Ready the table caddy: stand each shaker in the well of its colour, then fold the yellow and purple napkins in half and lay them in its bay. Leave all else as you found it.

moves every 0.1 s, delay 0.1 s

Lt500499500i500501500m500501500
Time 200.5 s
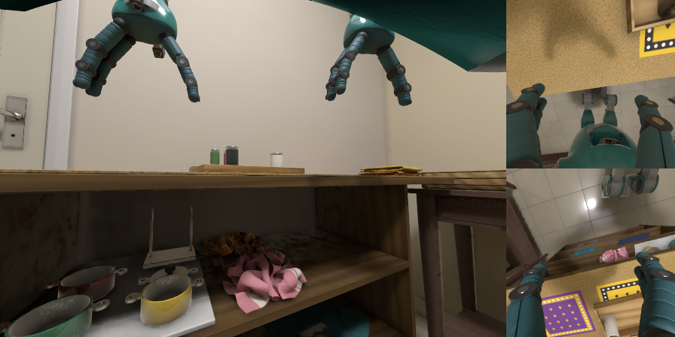C496 R549464322500600500402500480126t500425646i512574647m488574647e608440293 L452466313499600500598501521126t500575645i512426647m488426647e394429273 E488496

L500499500t500491500i500509500m500509500
L500498500t500488500i500512500m500512500
L500497500t500489500i500511500m500511500
Lt500491500i500511500m500511500
Lt500493500i500511500m500511500
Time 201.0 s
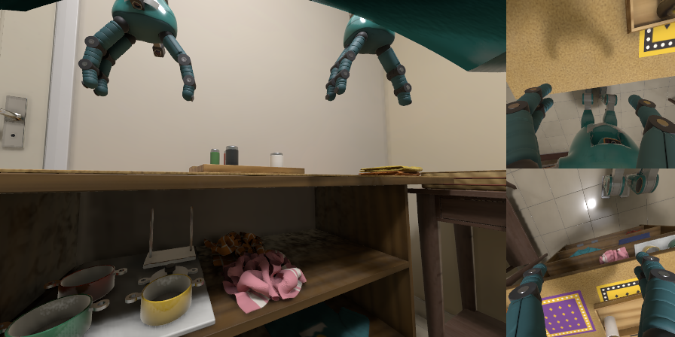C496 R549464322500600500402500480126t500425646i512574647m488574647e608440293 L452465313500600500598500521110t500564646i512437647m488437647e394429273 E488496

Lt500494500i500511500m500511500
Lt500494500i500511500m500511500
Lt500494500i500510500m500510500
R500498500 L500499500t500493500i500504500m500504500
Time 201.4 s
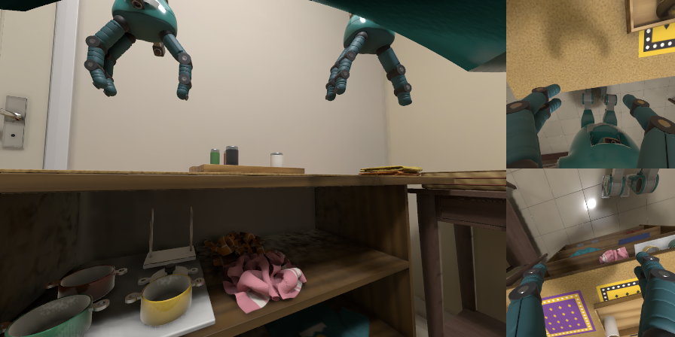C496 R549464322500600500402500480126t500425646i512574647m488574647e608440293 L452465313500600500598500521090t500556646i512450647m488450647e394429273 E488496

R500494499e500495499 L500495499t500492500i500504500m500504500e500501504
R500489499e500490498 L500489499t500492500e500500506
R500485499e500484498 L500484500t500497500i500506500m500506500e501495506
R500481500e500480498 L500481500i500502500m500502500e502490504
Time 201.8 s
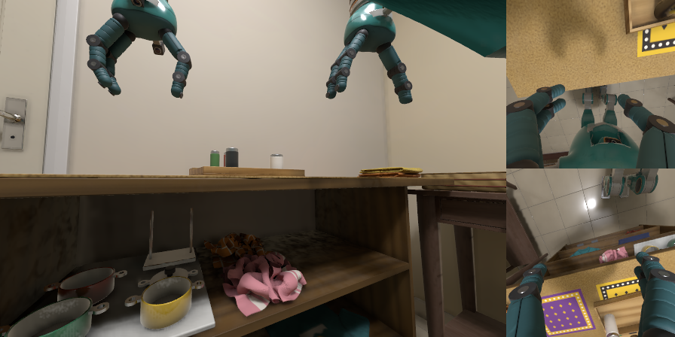C496 R549463322500600500402500480126t500425646i512574647m488574647e608440292 L452465313500600500598500521075t500548646i512455647m488455647e394430274 E488496

R500476500501500500500e499478498 L501477500t500498500e503487503
R500473500e497478498 L500473499t500494499i500504499m500504499e504486503
R500476500e498478498 L500475500501500500500t500486499i500510499m500510499e503486502
R500479500e499480498 L500480500t500500499i500499500m500499500e502485501
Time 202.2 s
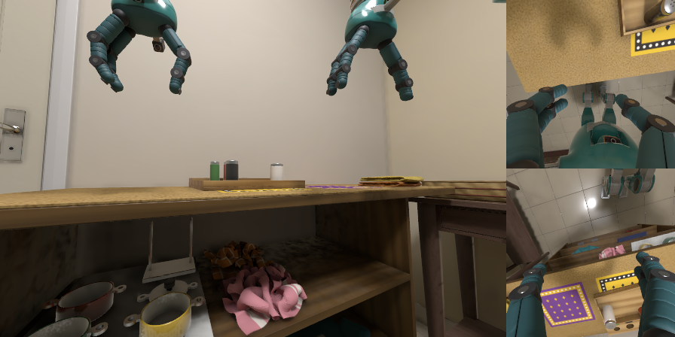C496 R549461322500600501402500480126t500425646i512574647m488574647e607439291 L453463312500600500598500521069t500545646i512458647m488458647e396434275 E488496

R500480500e499480498 L500480500t500503500e502483500
R500479500e499479498 L500479500e503482500
R500478500e499478497 L500478500e503482500
R500479500e499479498 L500480500e503483500
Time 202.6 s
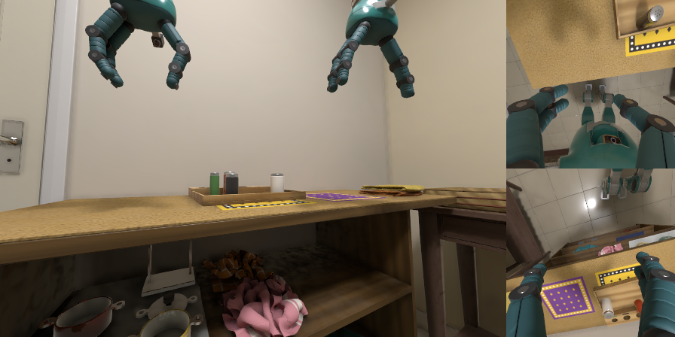C496 R550460321500600500402500480126t500425646i512574647m488574647e607438290 L453462312500600501598500521067t500543645i512459647m488459647e397435275 E488496

R500479499e499479498 L500479499i500499500m500499500e503482499
R500479499e500480498 L500479500e503481499
R500478500e500479498 L500478500e503480498
R500477500501500500500e499478498 L500477500e503479498
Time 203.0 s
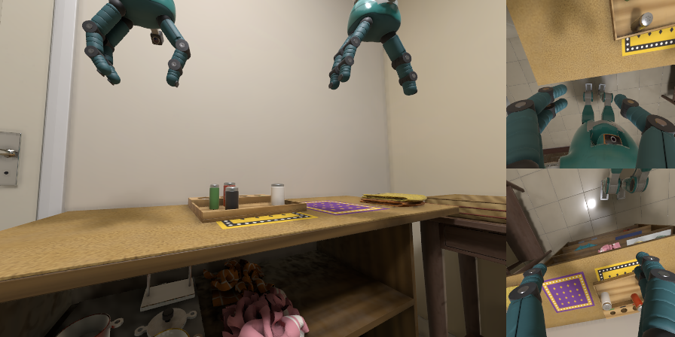C496 R550460320500600501402500480126t500425646i512574647m488574647e607438288 L453462311500600501598500521069t500544645i512458647m488458647e398436273 E488496

R500476499e499477497 L500476499e503478497
R500476499e499477497 L501476499501500501500e503477496
R500476500e499477497 L501477499e503477496
R500477500e499477496 L500477500e503477495
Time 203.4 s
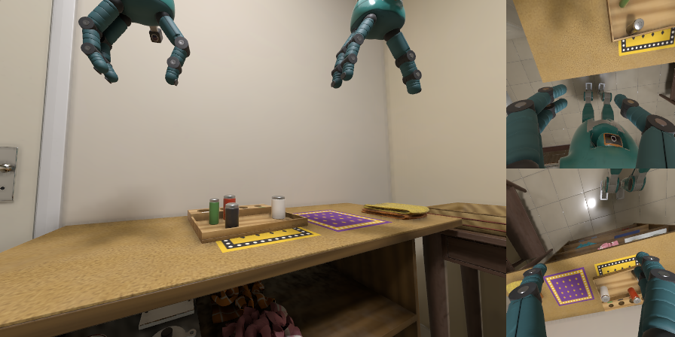C496 R550460318500600501402500480126t500425646i512574647m488574647e606438285 L453462309499600502598501521069t500544645i512457647m488457647e400437271 E488496

R500478499e499477495 L500478500e503477494
R500480499e499478495 L500480500e503479493
R500481500e499478494 L500481500e503480493
R500482501e498478494 L500482500e505481492
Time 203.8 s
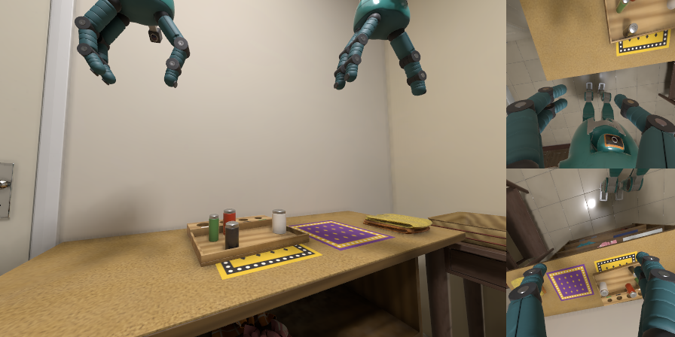C496 R550462317500600501402500480126t500425646i512574647m488574647e606440282 L454464308499600502598501521069t500544645i512457647m488457647e401439267 E488496

R499485501e498480494 L500485501e505482492
R499489502499500500500e498483494 L500490502499500499500e505485492
R499496503e498490497 L499497503e504492495
R499501503499500500500e498499501 L499502503499500500500e502501499
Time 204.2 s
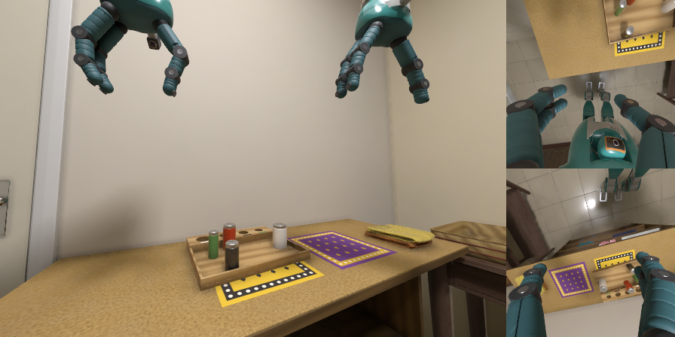C496 R551467316500600501402500480126t500425646i512574647m488574647e605442278 L454468307499600501598501521069t500544645i512457647m488457647e404443263 E488496

L499504502499500500500e501503502
Le500501501
hold
hold
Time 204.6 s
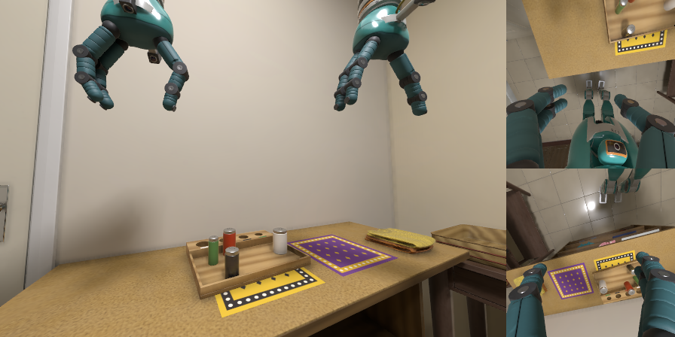C496 R550470317500600499402500480126t500425646i512574647m488574647e605445278 L454473308500600499598500521069t500544645i512457647m488457647e404446262 E488496

E500519
hold
hold
hold
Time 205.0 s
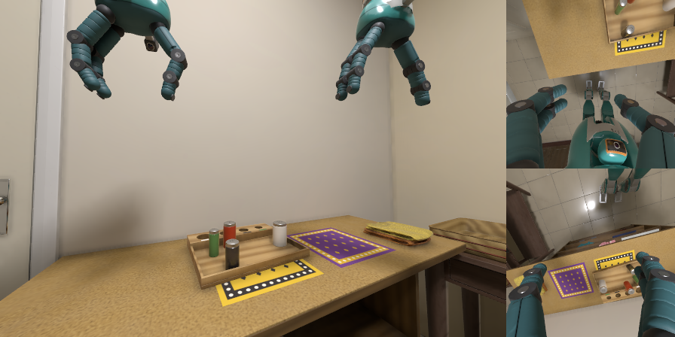C499 R550469316500600500402500480126t500425646i512574647m488574647e605444278 L454471307500600500598500521069t500544645i512457647m488457647e404444262 E488499

hold
hold
E501502
E508519
E520548
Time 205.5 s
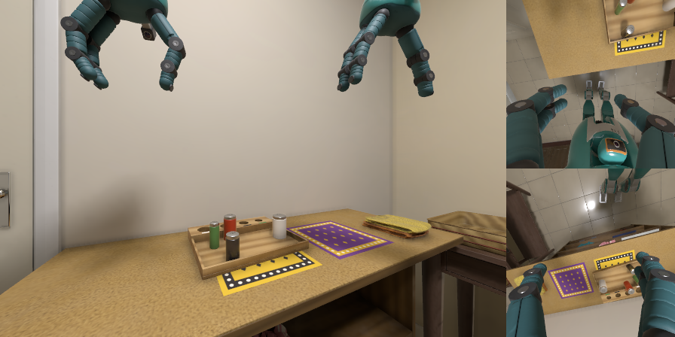C500 R550468316500600500402500480126t500425646i512574647m488574647e605443278 L454470307500600500598500521069t500544645i512457647m488457647e404444262 E488500

E533579
E540596
R500500500 E538591
E527565
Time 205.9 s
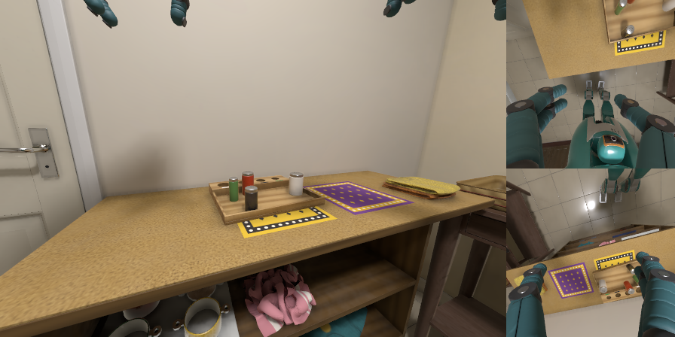C516 R560462308500600500400500491126t500425646i512574647m488574647e610436264 L463464310500600500600500510069t500544645i512457647m488457647e409437271 E495516

hold
hold
hold
hold
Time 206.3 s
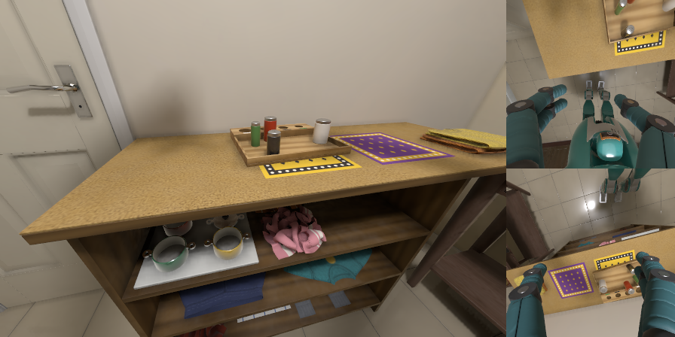C528 R568456302500600500400500500126t500425646i512574647m488574647e613431254 L471458313500600500600500501069t500544645i512457647m488457647e414432279 E500528

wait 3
L501500500
L503501499499501498500
L505502498498501496500
L508503496498502494500e496501499
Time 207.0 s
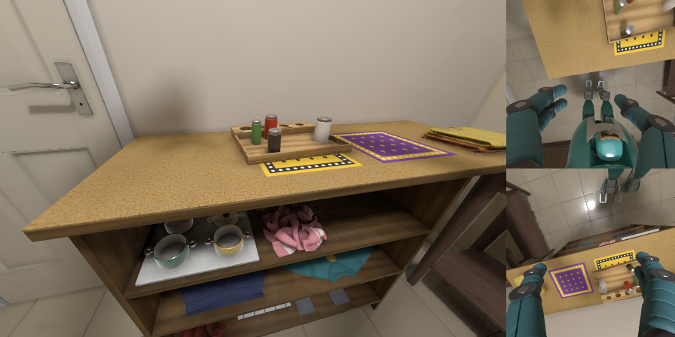C529 R568456302500600500400500501126t500425646i512574647m488574647e613431254 L472458313501600499600499500069t500544645i512457647m488457647e414432279 E500529

L512503495497502492500e496501499
L515503493495503489500e494503499
L518504492493503486500e492507500
L521502490493502483500e490507499
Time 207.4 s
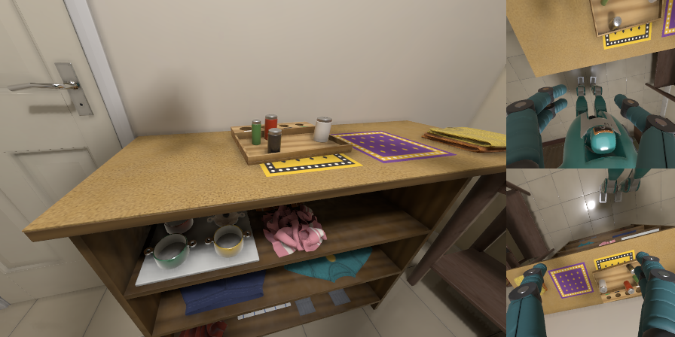C528 R568456302500600500400500501126t500425646i512574647m488574647e613431254 L477460311512599494599487497069t500544645i512457647m488457647e412433279 E500529

L523499489492502481500e489508499
L525495487490501479500e489508499
L526493487489500477500e488510499
L527485487488499475500e486510497
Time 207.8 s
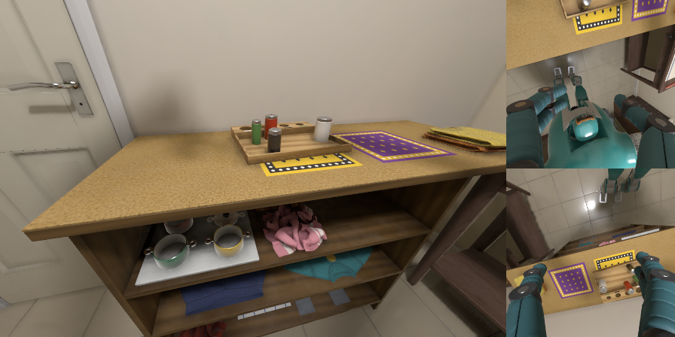C528 R568456302500600500400500501126t500425646i512574647m488574647e613431254 L488459306539590481592460498069t500544645i512457647m488457647e408436279 E500529

L526479489487497473500e486510497
L524476492485495472500e485513497
L521468497484492471500e484512496
L516464504482489470500e483512495
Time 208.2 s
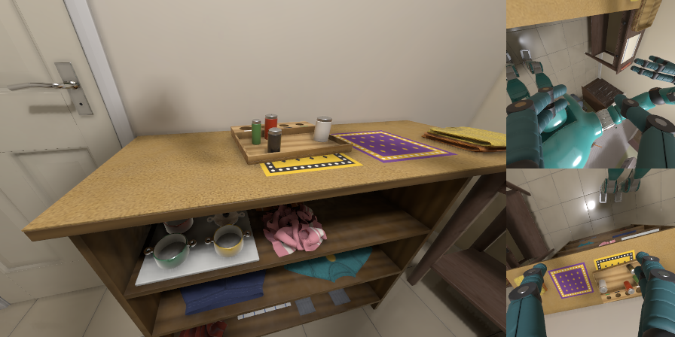C529 R568456302500600500400500501126t500425646i512574647m488574647e613431254 L500450300571564469569429512069t500544645i512457647m488457647e403440278 E500529

L511462512480487470500e483514495
L505459520479484471500e483513494
L498461530477481472500e483514493
L490465540475478474500e483513492
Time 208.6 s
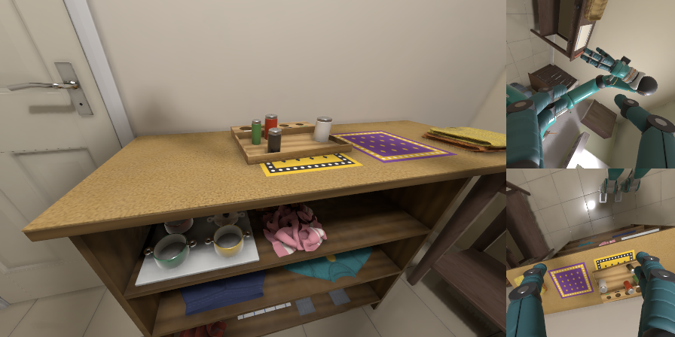C529 R568456302500600500400500501126t500425646i512574647m488574647e613431254 L506433305595519474529415544069t500544645i512457647m488457647e396445276 E500529

L481473549473476476500e483513491
L475485555471475479500e483513491
L474498557468475482500e486511492
L485513551465479487500e493506496
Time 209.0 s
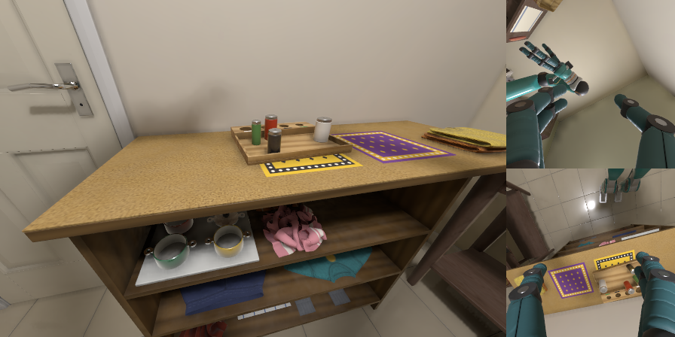C528 R568456302500600500400500501126t500425646i512574647m488574647e613431254 L499420326598480509480438576069t500544645i512457647m488457647e388451272 E500529

L505527537462484492500e504501503
L520537524460487496500
L516533516464487499500
L498525513471484501500e501489499
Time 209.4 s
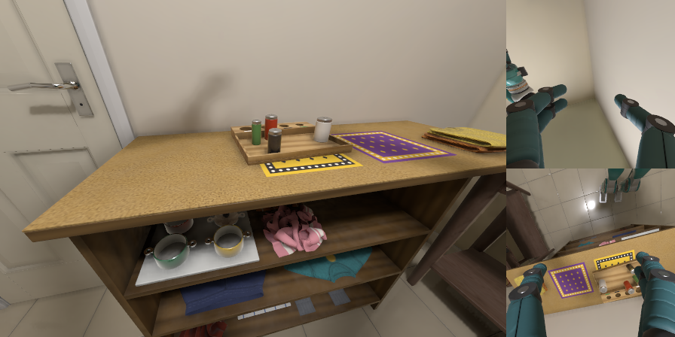C529 R568456302500600500400500501126t500425646i512574647m488574647e613431253 L498431343587483546452489587069t500544645i512457647m488457647e389451272 E500529

L482518510476482504500e495489494
L476519505478482506500e493487491
L475517499479483506500e494485490
L475523495479484507500e495488491
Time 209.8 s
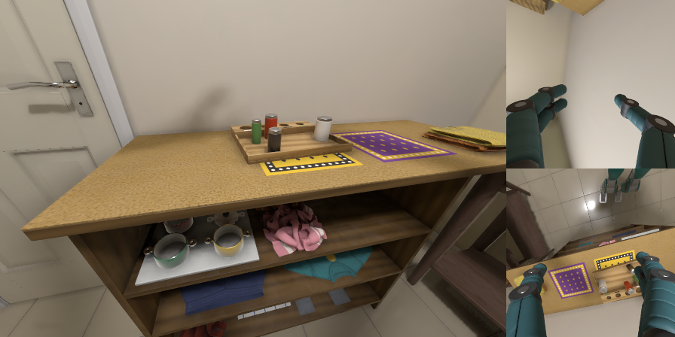C529 R568455302500600500400500501126t500425646i512574647m488574647e613431254 L493440348573509568432518571069t500544645i512457647m488457647e388446270 E500529

L474526491480485509500e495489491
L472530488480486510500e494490491
L465543487478487511500e492495491
L457559486476487513500e490502491
